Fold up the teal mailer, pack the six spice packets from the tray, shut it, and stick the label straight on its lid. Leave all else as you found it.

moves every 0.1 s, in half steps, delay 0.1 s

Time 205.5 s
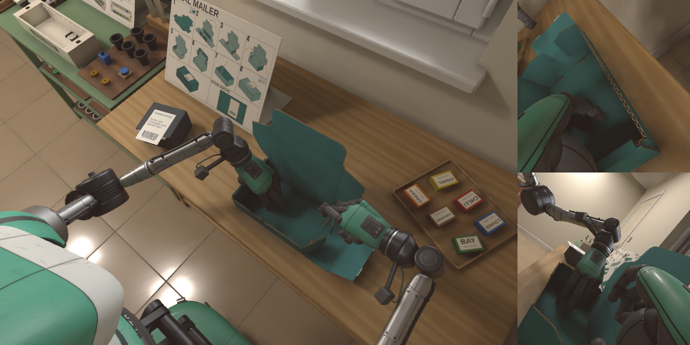C559 R522691325455579541441439553028t516517607i516578607m506544574r490540566l478539560e513682230 L476715356490599509423487562095t509502624i521402626m500381621r488401622l472403606e388681346

Lt508501500
Lt501500500
Lt495499500
R502500502498504500500t499497503i499503503 Lt493499500
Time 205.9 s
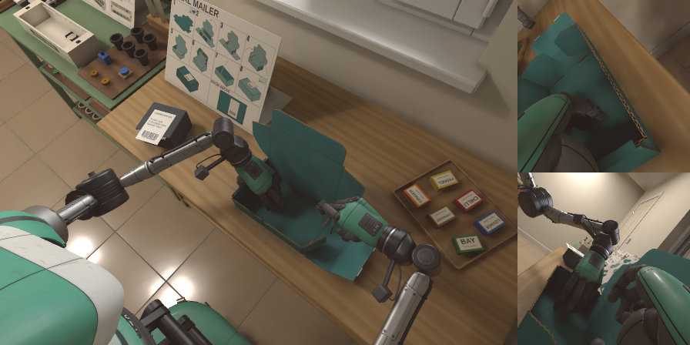C559 R522690326454579541441438553029t516516607i516578607m506544574r490540566l478539560e513683231 L476715356490599509423487562095t514502624i521402626m500381621r488401622l472403606e388681346

R506502496488522499500t499492510i499508511 Lt495499500
R511504489474542496500t499489515i499510517
R515502487468552496500t500485514i500514514 Lt501500500
R515502489468556496500t501489508i500508507 Lt505500500
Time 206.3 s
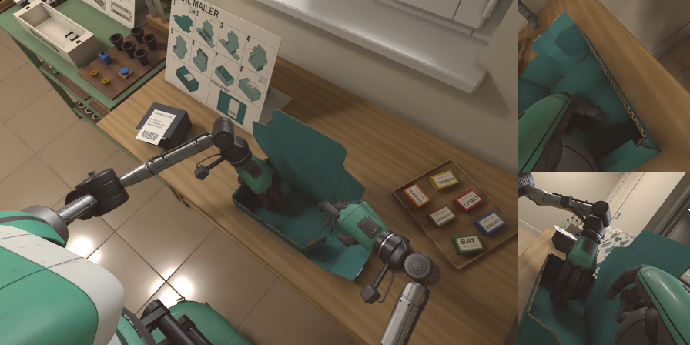C559 R523691324464585539453448571044t515507619i515588622m506544574r490540566l478539560e513684224 L476715356490599508423487562095t508502624i521402626m500381621r488401622l472403606e388681346

R513504491468556496500t501493503i501506501 Lt508501500
R513504491468554496500i500502500 Lt508501500
R513504491468554496500t499498500 Lt498500500
R512506493468554498500 Lt493499500
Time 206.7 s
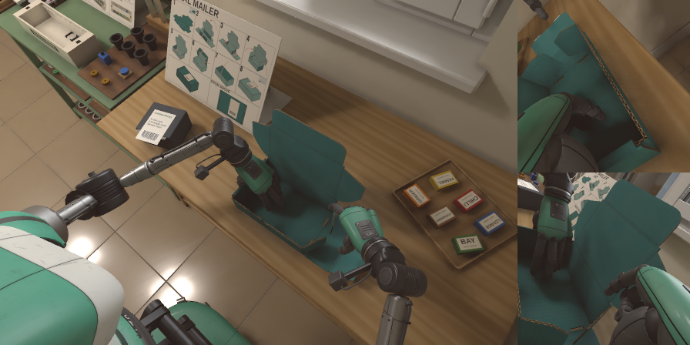C559 R527691321481594528487469594057t516498625i515597626m506544574r490540566l478539560e514682212 L476715356490599509423487562095t517502624i521402626m500381621r488401622l472403606e388681346

R508514497474556504500 Lt492499500
R504526502479558508500 Lt495499500
R500532504483560511500 Lt499499500
R498534506485560513500 Lt503499500
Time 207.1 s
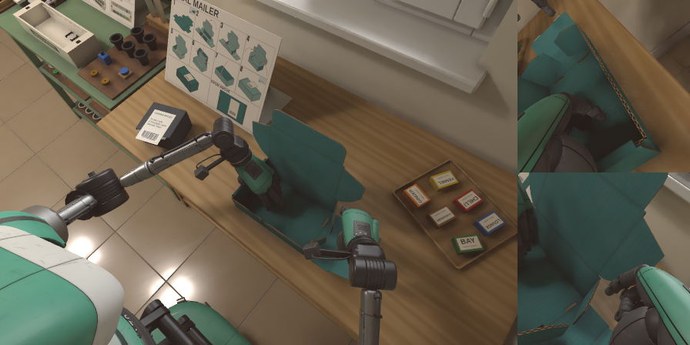C559 R528695320487598517529488595059t515496625i515597626m506544574r490540566l478539560e516680211 L476715356490599509423487562095t508502624i521402626m500381621r488401622l472403606e388681346

R496538506487554511500 Lt507500500
R497540508489542509500 Lt508500500
R495544508494526506500 Lt503501500
R493544509498512502500 Lt495500500
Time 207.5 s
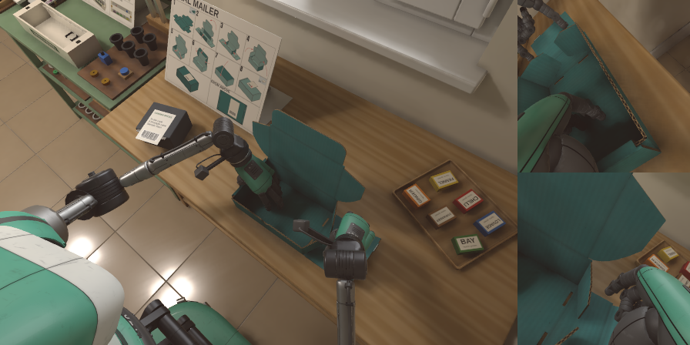C559 R527703321484598514561499579059t515496625i515597626m506544574r490540566l478539560e512685215 L476715356490599509423487562094t515501624i521402626m500381621r488401622l472403606e388681346

R496530504 Lt493500500
Lt494499500
hold
Lt501500500
R498500502 Lt504500500
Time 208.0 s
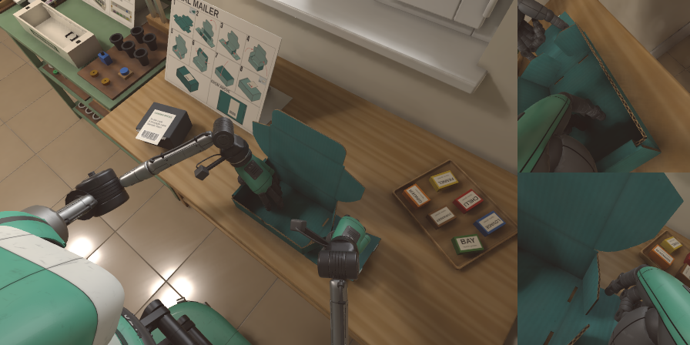C559 R527709322484598514564499577059t515496625i515597626m506544574r490540566l478539560e510687215 L476715356490599509423487562094t509501624i521402626m500381621r488401622l472403606e388681346

R487500511498500500500 Lt507500500
R473500520 Lt508501500
R470498524 Lt499500500
R470498524 Lt494500500
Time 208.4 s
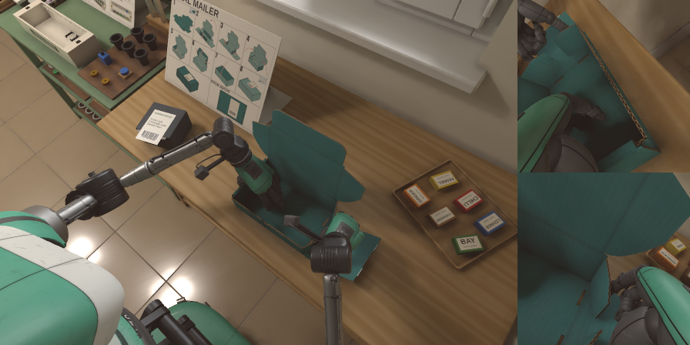C559 R523708325484598513564500577059t515496625i515597626m506544574r490540566l478539560e509687218 L476715356490599509423487562095t516502624i521402626m500381621r488401622l472403606e388681346

R472500522498500502500 Lt492499500
R472500522t501504501i500496501r500500499l501500499
R474500522t502509501i501490501m500500497r500500497l501500497 Lt499499500
R474500522t503515502i501484502 Lt503499500
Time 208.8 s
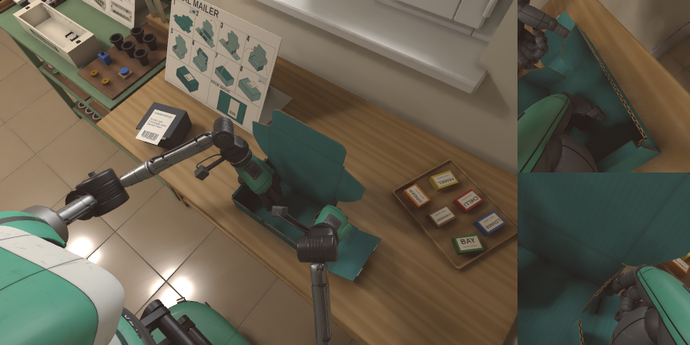C559 R517708329484598513564501577056t512499625i514595626m506544574r490540566l479539560e508689223 L476715356490599509423487562095t509502624i521403626m500381621r488401622l472403606e388681346

R474502522t503515501i501486501m500500497r500500497l501500497 Lt506499500
R474502522t502506500i501496500m500500497r500500497l501500497 Lt508500500
R476502522t502497499i501504499m500500497r500500497 Lt504501500
R477502520t501491499i500509499m500500497r500500497l500500498 Lt496500500
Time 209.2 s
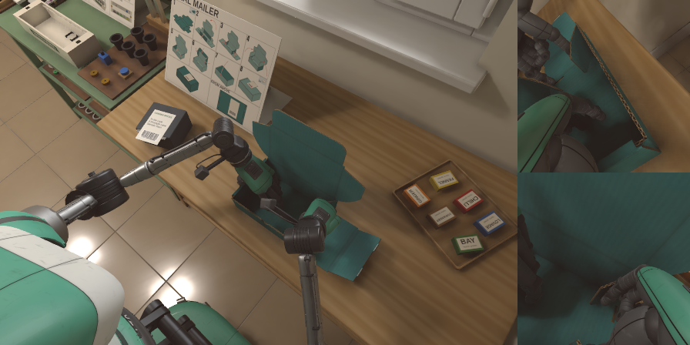C559 R511708334483598513564501577033t514514626i515580627m506544570r490540562l480539556e506690228 L476715356490599509423487562094t516501624i521403626m500381621r488401622l472403606e388681346

R487500513t501490500i500509500m500500497r500500497l500501498 Lt492500500
Rt501492500i500508500m500500497r499501498
Rt500494500m500500499r499502500l500501500 Lt496500500
Rt500495499i500504499m500500502r500501502l500500502 Lt499500500
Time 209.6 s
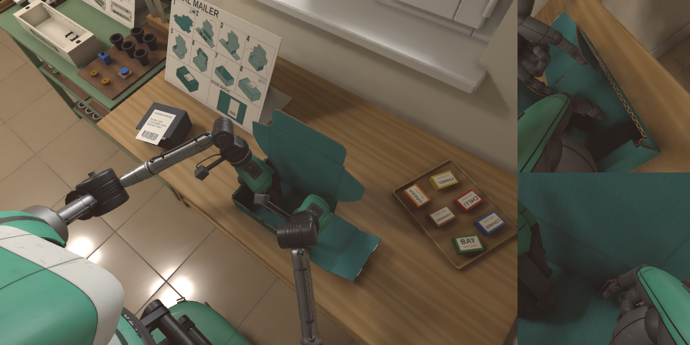C559 R508708336483598513564501577048t515504626i515590627m506544566r490540559l479540553e505690231 L476715356490599509423487562095t509502624i521402626m500381621r488401622l472403606e388681346

Rm500500503 Lt503500500
Rt500500499i500500499 Lt507500500
Rt500499500i500501500 Lt509499500
R504502502i500502500 Lt504500500
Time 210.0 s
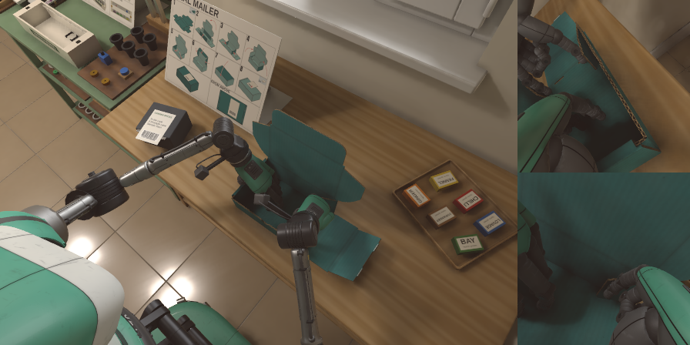C559 R509708336484598513564501577050t515502625i515591626m506544569r490541561l479540555e505690231 L476715356490599509423487562095t513502624i521402626m500381621r488401622l472403606e388681346

Rt500497500r499500501 Lt496500500
Ri500503500m500500501l500500501 Lt492500500
Rm500500502r500500502
Rt500497500l500500502 Lt496499500
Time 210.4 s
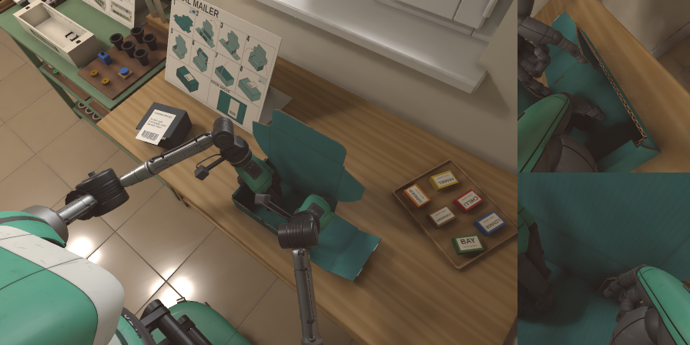C559 R509708336484598513564501577053t515501625i515593626m506544570r490541562l479540556e505690231 L476715356490599509423487562095t510502624i521402626m500381621r488401622l472403606e388681346

R500500500i500502499m500500502 Lt500499500
R511500491t500514500i500486500m500500501 Lt504500500
R530500476t501529498i501471498m500500499r500500499l501500499 Lt507500500
R545496462t502541493i503460493m500500497r500500497l500500498 Lt508501500
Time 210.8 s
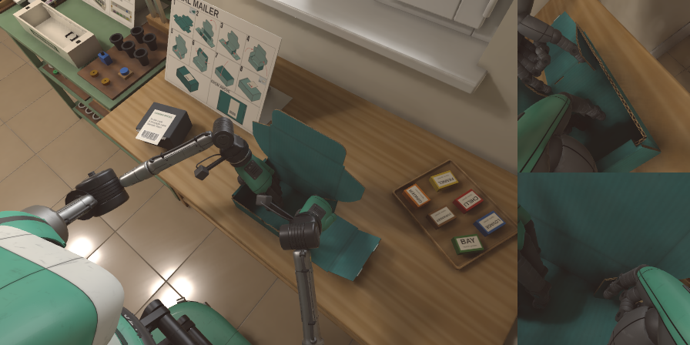C559 R511708335484598513564501577043t515507626i515586626m506544572r490541563l478540557e505690230 L476715356490599509423487562094t511501624i521402626m500381621r488401622l472403606e388681346

R553488456t502534492i503468491l501500498 Lt499500500
R555478456502494498500t502519494i502483493m500500497r500500497l500501498 Lt494500500
R551470458506478496500t501505498i501497498m500500497r500500497l501501498 Lt492499500
R547464458509460491500t498465502i497532497m500500506r500499506l500499505
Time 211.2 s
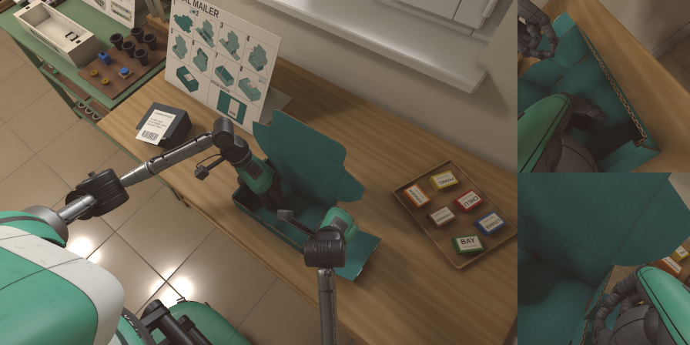C559 R521705325484598513561499579000t517541619i518552619m506544568r490541560l479540555e509688221 L476715356490599508423487562095t511502624i521402626m500381621r488401622l472403606e388681346

R541460461511444489500t499470496i498526489 Lt499500500
R535462465513436489500t499480486i498519488 Lt503500500
R534466469517432489500i499505493m500500502l500500501 Lt507500500
R525478480513452491500t499500492i500501498 Lt509500500
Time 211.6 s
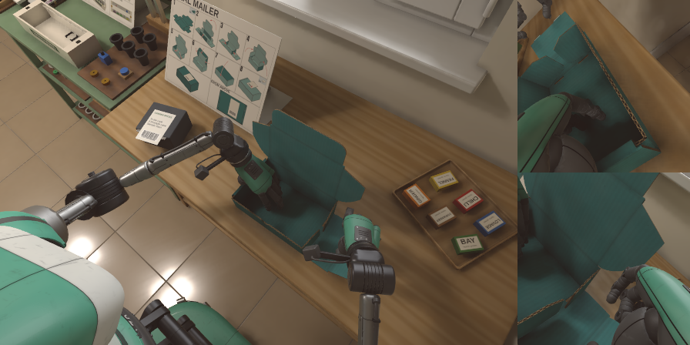C559 R530696317487598516522487597030t516515612i516577609m506544574r490540566l479539560e515681209 L476715356490599509423487562095t510502624i521402626m500381621r488401622l472403606e388681346

Rt499503500i500496498m500500499r500500499 Lt503500500
Rt500512499i502487495m500500497r500500497l500500497 Lt496500500
Rt500504499i500498499m500500499r499500500l501500500 Lt492500500
R502500500500500500500t501507497i500496499m500500498r500501498l500500499 L500500502500500500500
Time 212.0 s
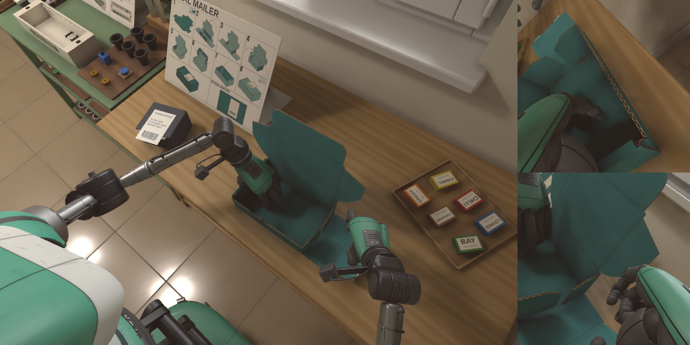C559 R532694315487597518507482598020t515522608i517570605m506544572r490540564l479539558e517678206 L476715356490599509423487562095t513502624i521402626m500381621r488401622l472403606e388681346

R502500500t502509496i501494498m500500497r500500497l500500498
Rt502511496i502490496r500500497l501500497 L502500500
Rt501507498i501493498m500500497r500500497l501501497 Lt500499500
Ri500498500m500500497r500500497l501501498 Lt504499500
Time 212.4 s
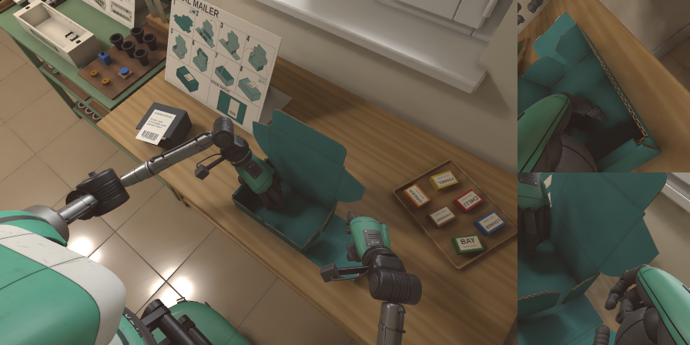C559 R532694315487597518507482598007t517532604i518564603m506544569r490540562l479539556e517678206 L476715356491599508423488562095t508502624i521403626m500381621r488401622l472403606e387681346

Rt499486503i498512505m500500505r500500502l500500503 Lt507499500
Rt498483504i497515504l500500503 Lt508500500
R506502496506480500500i498513503 Lt499500500
R515504487514448497500t499494500r500500502l500500502 Lt494500500
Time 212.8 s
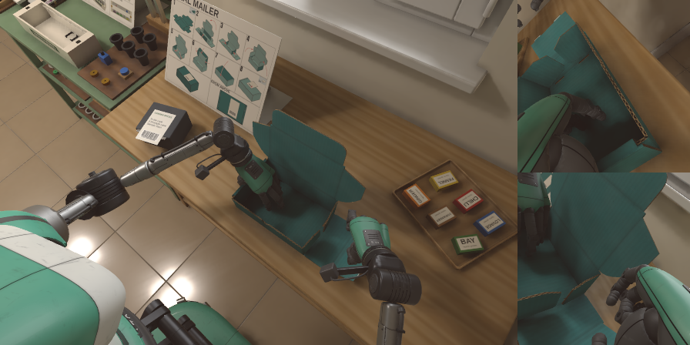C559 R532694315487597519505482598024t516520607i516575607m506543573r490540563l479540558e517678206 L476715356490599508423487562094t515501624i521403626m500381621r488401622l472403606e388681346

R523508482520432497500r500500502 Lt493500500
R527508486522430496500 Lt496500500
R527510488520430497500r500500501
R525510488520432497500 Lt502500500
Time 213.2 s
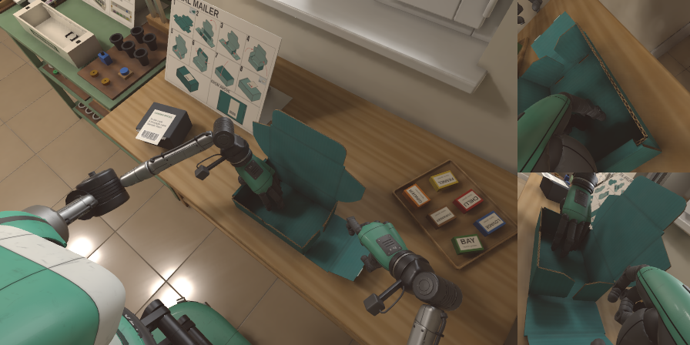C559 R537696312479595524459469586029t516517607i516578608m506544574r490540565l479540559e518678211 L476715356490599509423487562094t508502624i521403626m500381621r488401622l472403606e388681346

R523524488518446499500t500499500 Lt505500500
R521548486516466503500 Lt508500500
R510564493510482505500 Lt501500500
R496564504506494506500 Lt496500500
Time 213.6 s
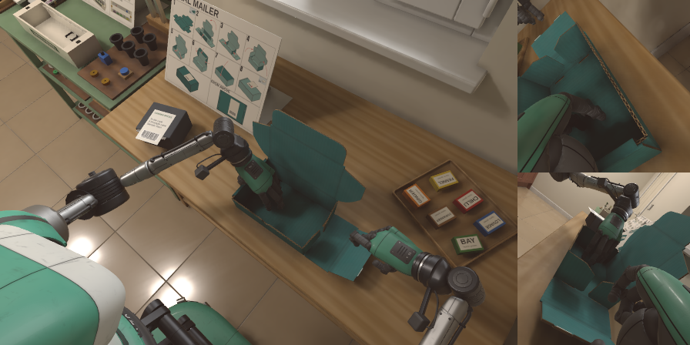C559 R541703309470591528433459562030t516516607i516578608m506544574r490540565l479540559e519676223 L476715356490599508423487562094t514501624i521403626m500381621r488401622l472403606e388681346

R491546509 Lt494500500
R494520504 Lt496500500
hold
R500500498500500500500 Lt499499500
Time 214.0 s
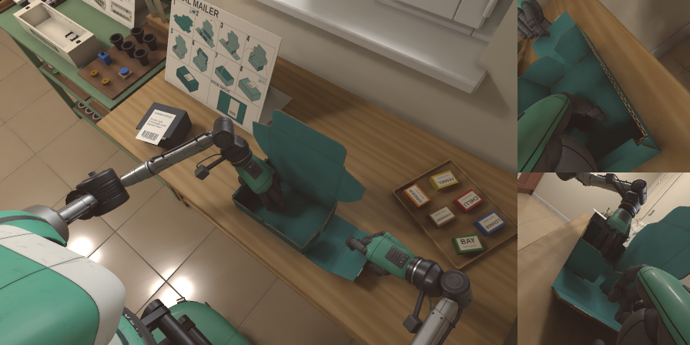C559 R540711311467590529433456560030t516516607i516578608m506544574r490540565l479540559e517678226 L476715356490599508423487562095t509502624i521403626m500381621r488401622l472403606e388681346

Lt501499500
R500500500 Lt504499500
Lt508500500
Lt504501500
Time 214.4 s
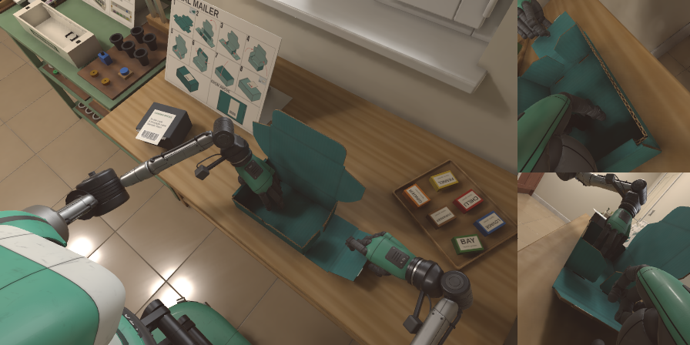C559 R540711311467590529433456560030t516516607i516578608m506544574r490540565l479540559e517678226 L476715356490599508423487562094t511501624i521403626m500381621r488401622l472403606e388681346

R498498500 Lt497500500
Lt494500500
Lt495500500
Lt497500500
